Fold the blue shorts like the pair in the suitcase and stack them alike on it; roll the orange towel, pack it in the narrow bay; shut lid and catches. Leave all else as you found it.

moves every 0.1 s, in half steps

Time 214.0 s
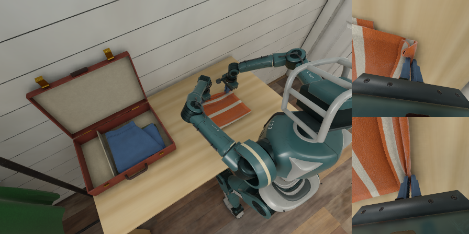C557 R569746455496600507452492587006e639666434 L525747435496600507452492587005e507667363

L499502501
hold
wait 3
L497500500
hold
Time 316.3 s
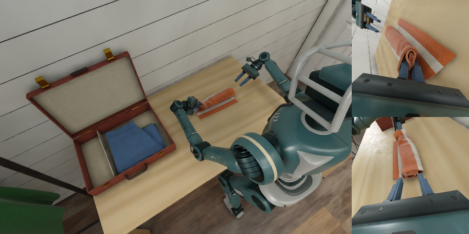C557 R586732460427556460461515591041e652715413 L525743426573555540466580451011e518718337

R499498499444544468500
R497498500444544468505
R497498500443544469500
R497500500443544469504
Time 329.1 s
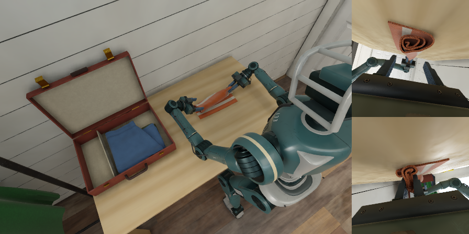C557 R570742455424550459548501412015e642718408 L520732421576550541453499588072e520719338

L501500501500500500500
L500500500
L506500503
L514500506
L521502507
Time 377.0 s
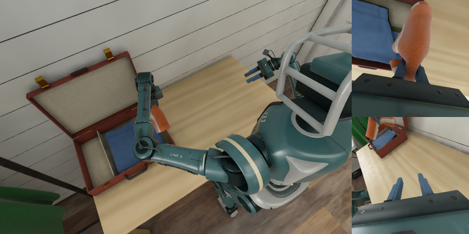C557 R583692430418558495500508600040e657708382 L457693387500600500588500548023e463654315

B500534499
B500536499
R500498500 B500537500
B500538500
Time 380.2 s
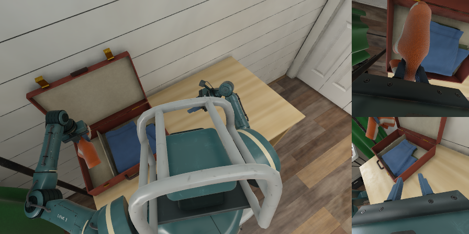C557 R502692386418558496501508600040e574708336 L375693344500600500588500547023e379654271

hold
hold
hold
hold
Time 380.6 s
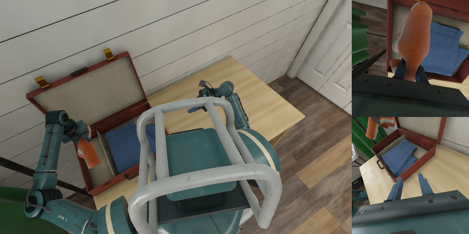C557 R502692386418558496501508600040e574708336 L375693344500600500588500547023e379654271

hold
hold
hold
hold
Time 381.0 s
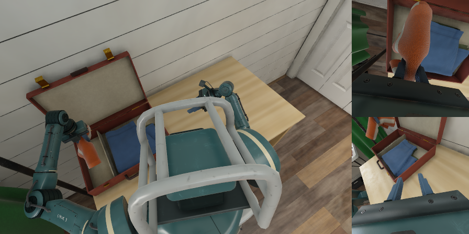C557 R502692386418558496501508600040e574708336 L375693344500600500588500547023e379654271

hold
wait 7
L499514499
L496528499
L494540497
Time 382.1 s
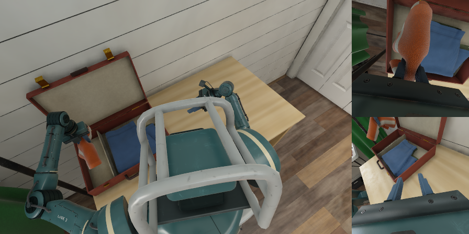C557 R502692386418558496501508600040e574708336 L375696343500600500588500547023e379655270

L494546497
L494552497500498500500
L494556497
L494558497
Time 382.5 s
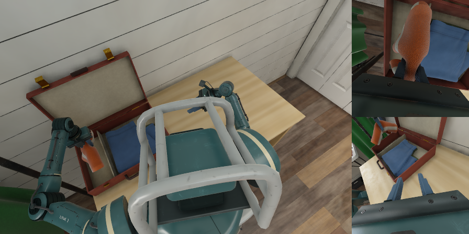C557 R502692386418558496501508600040e574708336 L374707343500600499588500547023e380659269

L494556497
L494556497
L494554497501498501500
L494550497
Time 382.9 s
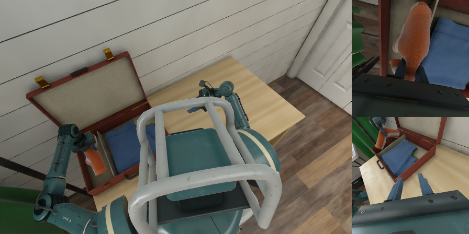C557 R502692386418558496501508600040e574708336 L373719342500600500588500548023e381664268

L494544497
L496540499
L496536499
L496532499
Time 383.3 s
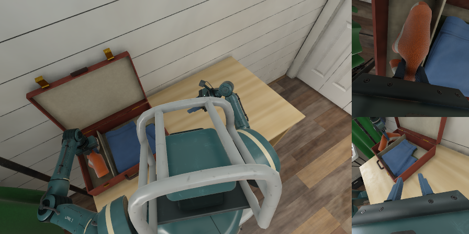C557 R502692386418558496501508600040e574708336 L372727342500600500588500548023e382667268

L497530497
L496526499
L496524499
L496524499e501502501
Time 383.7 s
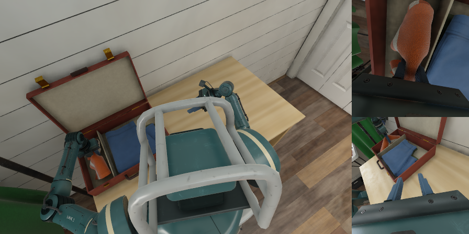C557 R502692386418558496501508600040e574708336 L371733341500600500588500548023e383670268

L496522499
L494520497
L493522496
L493520496
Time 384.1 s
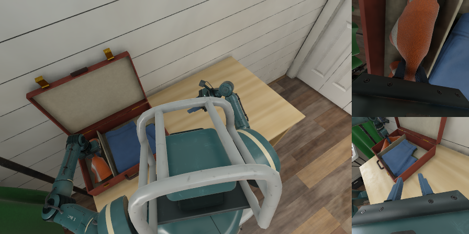C557 R502692386418558496501508600040e574708336 L370738341500600500588500548023e383670268

L493518496
L493518496
L493518496
L493518496
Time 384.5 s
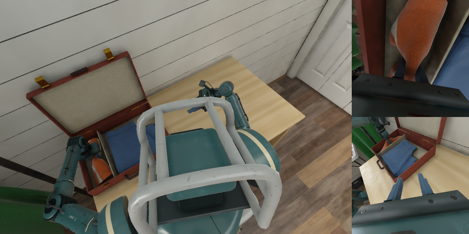C557 R502692386418558496501508600040e574708336 L368742340500600500588500548023e384672268

L492516497
L494514497
L494512497
L494510497
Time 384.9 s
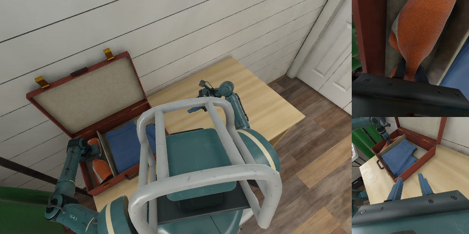C557 R502692386418558496501508600040e574708336 L367745339500600500588500548023e384673268

L496508499
L499508499
hold
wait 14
L500506497500500500540
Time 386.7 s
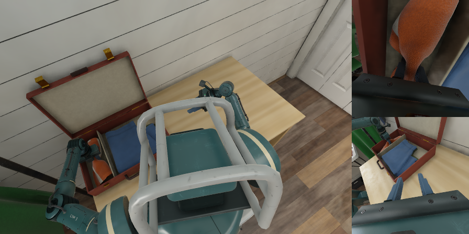C557 R502692386418558496501508600040e574708336 L366745339500600500588500548023e385673268

L500506497500500500540
L499506499499500499540
L500504500499500499540
L501500501500500500533
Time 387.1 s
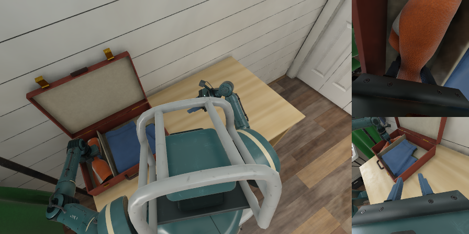C557 R502692386418558496501508600040e574708336 L366746339501600500588500548052e385673268

L500498500
hold
hold
hold
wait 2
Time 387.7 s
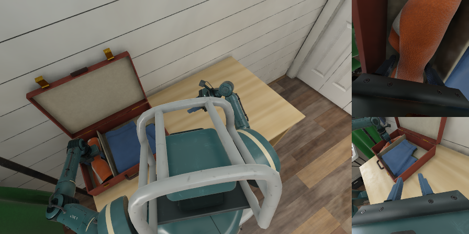C557 R502692386418558496501508600040e574708336 L366746339500600500588500548076e385673268

L500496500
L501492501
L501490501
L501484501
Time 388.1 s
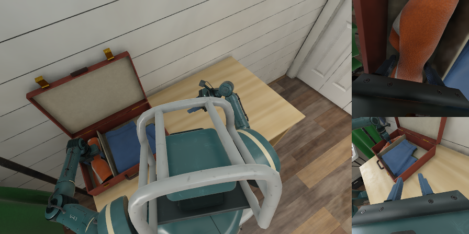C557 R502692386418558496501508600040e574708336 L366744339500600500588500548076e384673268

L500476500
L500468500
L500458500
L501448499
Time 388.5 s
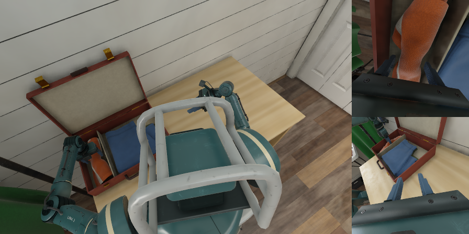C557 R502692386418558496501508600040e574708336 L366737339500600500588500548076e383670267

L503444500
L501440501
L500440500
L500440500e490472498
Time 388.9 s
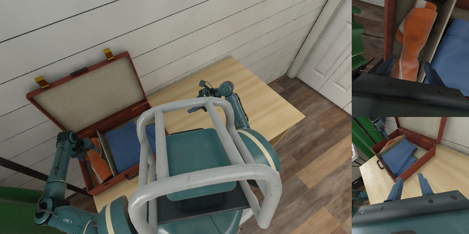C557 R502692386418558496501508600040e574708336 L367724339500600500588500548076e381666265

L500446500
L500454500
L500464500
L500476500
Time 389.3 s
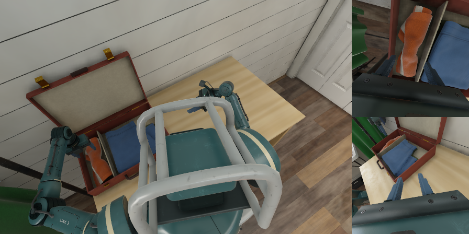C557 R502692386418558496501508600040e574708336 L367715339500600500588500548076e380662265

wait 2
L500500500
hold
L499502501500500500493
L491506503499500501500
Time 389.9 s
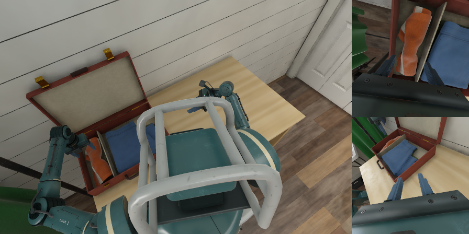C557 R502692386418558496501508600040e574708336 L366715339500600500588500548071e379661265

L484510504499500501493
L480512505499500501493
L476514507500500503500
L473514507500500503493
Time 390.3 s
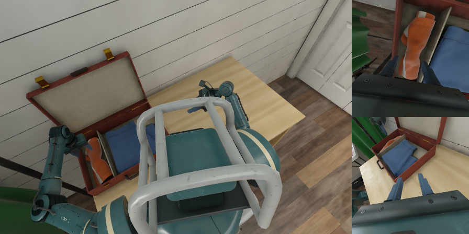C557 R502692386418558496501508600040e574708336 L362717340499600499588502548057e380662268

L473514507
L473516507499500501493
L473518507
L474518505500500503493
